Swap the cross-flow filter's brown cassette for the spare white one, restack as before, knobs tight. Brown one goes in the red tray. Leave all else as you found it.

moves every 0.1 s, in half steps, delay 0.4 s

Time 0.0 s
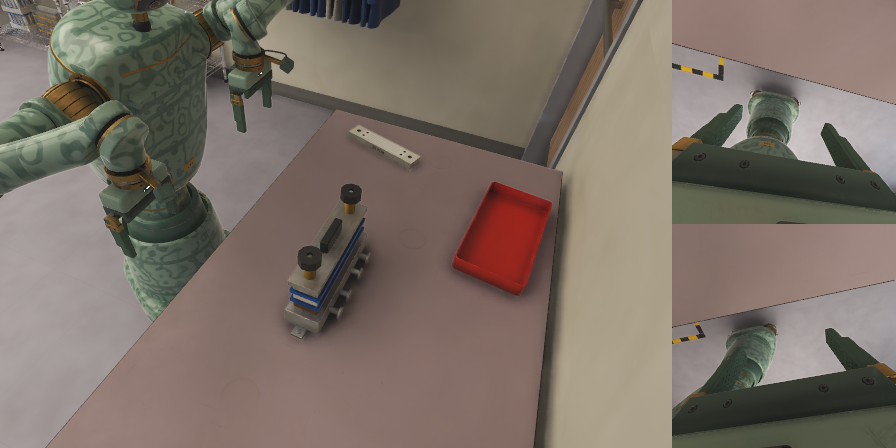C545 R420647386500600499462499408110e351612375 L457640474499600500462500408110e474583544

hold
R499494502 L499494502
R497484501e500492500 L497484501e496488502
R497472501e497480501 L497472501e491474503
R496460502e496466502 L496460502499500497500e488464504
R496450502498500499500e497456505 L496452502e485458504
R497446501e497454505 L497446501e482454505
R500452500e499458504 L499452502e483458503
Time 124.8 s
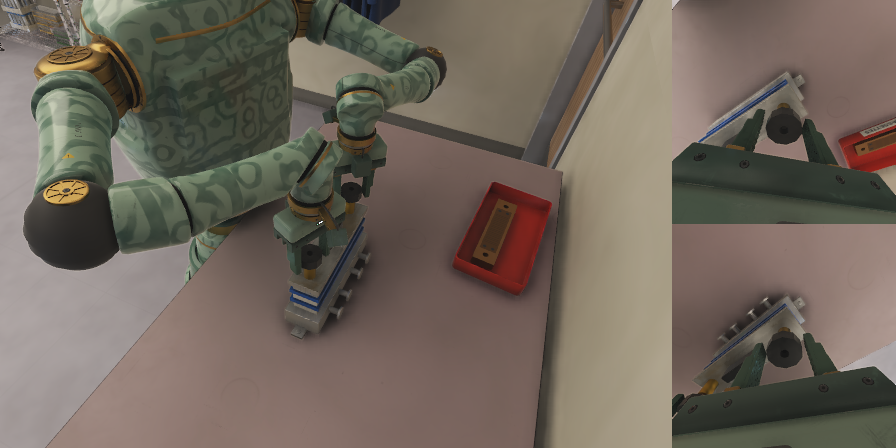C545 R494644369501600500442500419053e434583326 L513645411500600500585500553053e552601470

R499500502500390500500 L499498502499390502500
R499500502498390499500 L500498500500390500500
R498500499498390499500 L500500500500390500500e502466497
R498500499500390500500 L497500501500390500500
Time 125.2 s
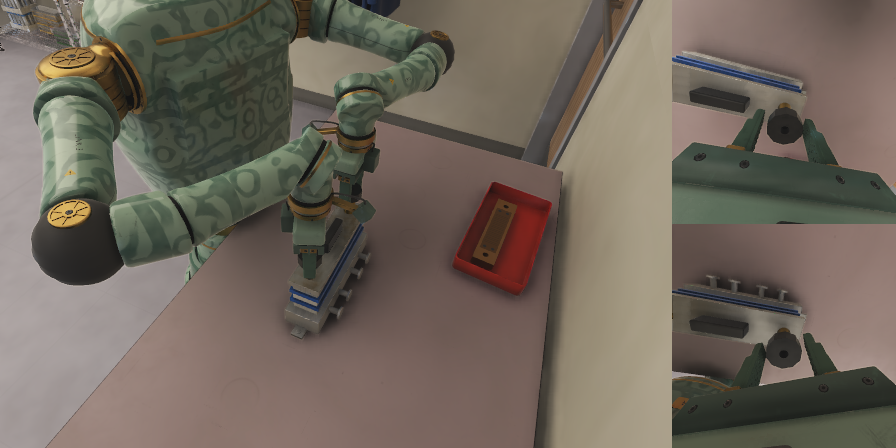C545 R494644369500600501521500402053e434589326 L513645411500600500518500598053e554593470

R500498500500392500500e501532506 L499498502500392500500
R499498502498392499500 L500498500500392500500
R499500502498392499500 L499498502500390500500e496470495
R499500502500390500500 L499498502500390500500
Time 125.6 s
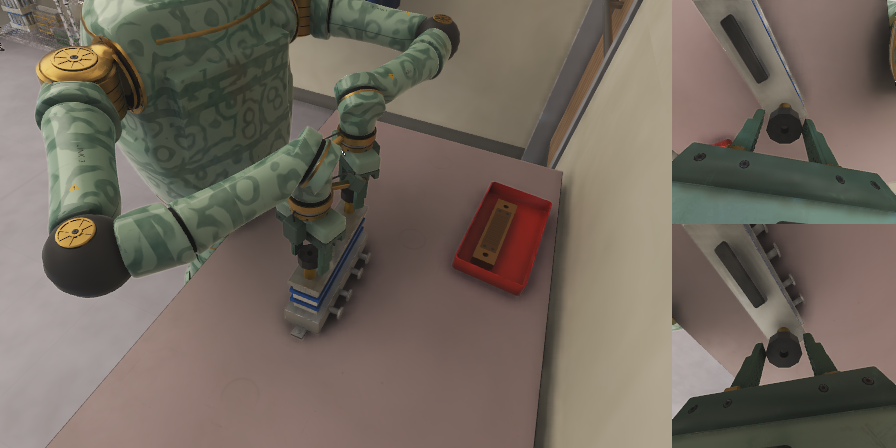C545 R494644369501600500581500441053e434594327 L513645411500600500448500585053e554587470

R500500500500390500500e500536510 L500500500499392502500
R500500500500390500500 L500498500499390502500
R500500500498392499500 L500498500500390500500
R499500502498392499500e501534513 L498498499500392500500
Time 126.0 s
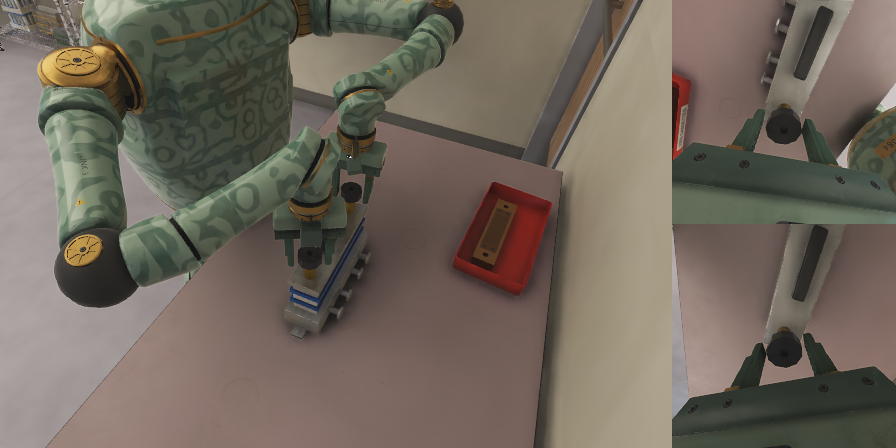C545 R494644369501600500595499530053e434602328 L513644411500600500400500509053e554577469

R499498502500390500500 L497498501500390500500e491468496
R499498502500390500500e501514506 L499498502500390500500
R500500500500390500500e499498497 L500500500500390500500
R500500500500394500500e499496497 L500500500500394500500
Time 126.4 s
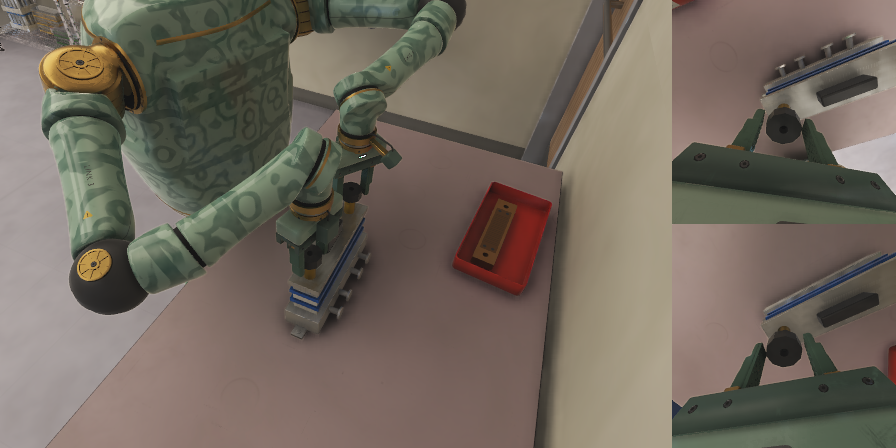C545 R494644369501600500542500591053e434609331 L513644410499600500427499432053e552569467

R500498500500414500500 L500498500498414499500
R499498502501438498500e498498499 L499498502498438499500e486468495
R499500502501466498500 L499498502500466500500
hold
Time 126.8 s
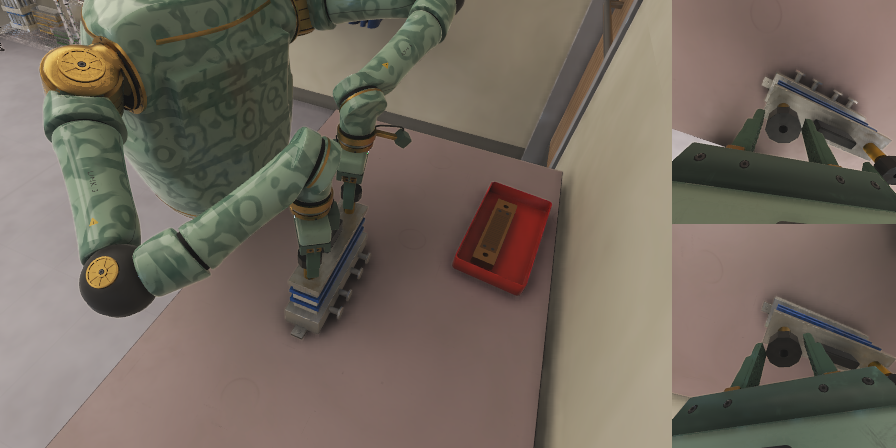C545 R494644369500600500470500595053e435611332 L513644410499600500491500400053e550563466

hold
hold
R499498502500500500460 L500500500500500500460
R499498502500500500460 L500500500500500500460
